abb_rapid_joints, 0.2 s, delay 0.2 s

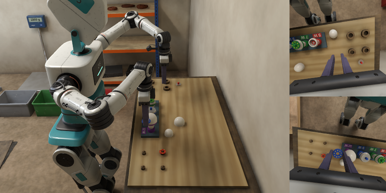R joints 103 48 -88 116 -77 97 -114, 391 -188 143, 0 0 -100, -6 100 -1, 41. L joints 119 45 -115 102 -71 82 -124, 456 222 126, 0 0 -100, -7 100 0, 26. Torso joints 347. Base. Camera 518 -1183 900, -11 84 -53, 99 10 -4
T_ROB_R: MoveAbsJ [103.4,47.9,-88.3,116.2,-76.9,96.6,-114.4], vmax, fine, tool0;
T_ROB_R: g_MoveTo 41.1;
T_ROB_L: MoveAbsJ [119.1,44.7,-115.0,102.4,-70.5,82.3,-124.2], vmax, fine, tool0;
T_ROB_L: g_MoveTo 25.9;
Set_torso [347.3];
Set_base [0.0,0.0,0.0];

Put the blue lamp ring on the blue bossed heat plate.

T_ROB_R: MoveAbsJ [104.7,31.4,-87.6,108.6,-74.9,95.4,-105.4], vmax, fine, tool0;
T_ROB_R: g_MoveTo 37.2;
T_ROB_L: MoveAbsJ [114.4,48.9,-117.6,89.6,-74.0,81.5,-140.9], vmax, fine, tool0;
Set_torso [348.3];
Set_base [-0.2,0.0,0.0];
